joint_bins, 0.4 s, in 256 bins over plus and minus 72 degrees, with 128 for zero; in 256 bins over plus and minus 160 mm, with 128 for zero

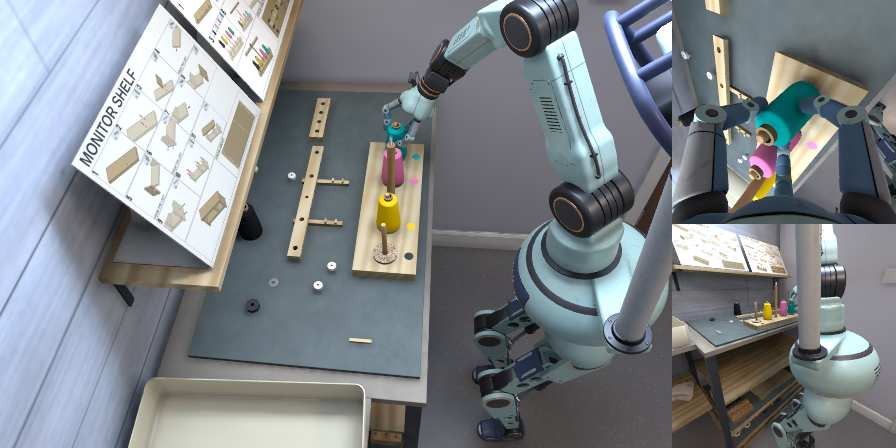R joints 56 22 115 57 37 98, 359 -356 983, 48 3 -88, -83 32 -45, 45, tips 0 -29 145, 24 14 145, -30 16 146. Torso joints 283. Base. Camera 374 771 2053, 10 -61 -79, -100 -6 -8

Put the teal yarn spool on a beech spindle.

128 128 128 128 128 128 57 129 118 131 139 130 132 110 138 136 128 128 128 128
